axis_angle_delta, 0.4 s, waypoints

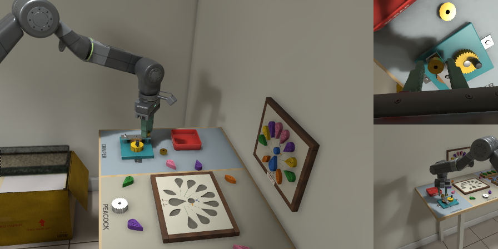R 633 362 60, 0 0 -100, -25 -97 0, 37. Camera 771 -696 680, 0 88 -48, 99 5 10

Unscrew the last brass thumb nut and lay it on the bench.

position: 0.0 0.0 0.0; rotation: 0.00 0.00 -1.00 52.8
